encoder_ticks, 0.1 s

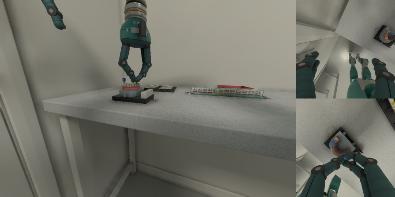R joints 135 45 -90 91 111 -83 138, 502 -8 72, 1 1 -100, 43 -90 -1, 0, tips 0 -11 145, 12 8 147, -12 -2 144. L joints 162 -17 111 107 62 99 -146, 452 231 192, 0 0 -100, 0 -100 0, 126, tips 0 75 145, 12 -74 147, -12 -74 147. Torso joints 370. Base. Camera 186 -10 82, 96 -10 -24, -11 -99 0
3583,2555,1028,3088,3308,1105,3614,0,0,-11,145,12,8,147,-12,-2,144,3890,1858,3312,3261,2749,3179,383,126,0,75,145,12,-74,147,-12,-74,147,370,0,0,2048

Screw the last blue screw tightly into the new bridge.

3598,2553,1008,3090,3322,1117,3876,0,0,-5,143,12,2,145,-12,-4,144,3891,1857,3312,3262,2749,3179,383,126,0,75,145,12,-74,147,-12,-74,147,370,0,0,2048
